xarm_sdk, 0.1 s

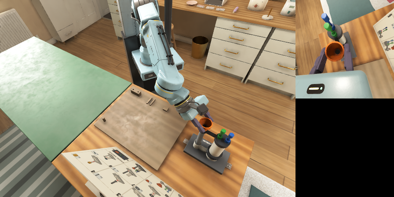R 778 -47 211, 70 35 -62, 44 -90 -1, 43. Camera 978 -270 701, -62 14 -77, 31 95 -8
arm.set_servo_cartesian([778.4, -47.2, 210.9, -179.1, -51.8, 25.6])
arm.set_gripper_position(506)

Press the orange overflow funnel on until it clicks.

arm.set_servo_cartesian([778.6, -48.5, 209.9, -179.2, -51.9, 25.6])
arm.set_gripper_position(626)
